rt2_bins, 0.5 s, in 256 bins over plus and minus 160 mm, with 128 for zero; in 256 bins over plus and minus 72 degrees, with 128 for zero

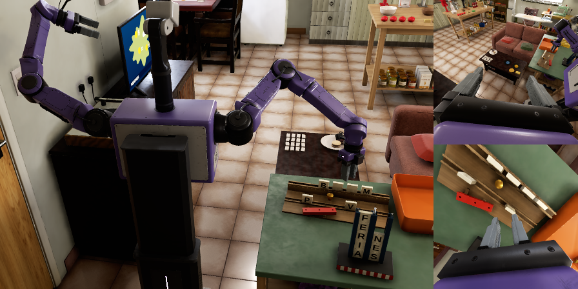R 195 -663 167, 0 0 -100, 61 -79 0, 27. L 480 378 652, 37 -82 -43, -93 -34 -13, 94. Base. Camera -1214 -348 1148, 85 12 -52, 12 -99 -3

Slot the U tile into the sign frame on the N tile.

0 179 139 83 128 128 187 181 128 128 128 128 128 128 0 128 128 128
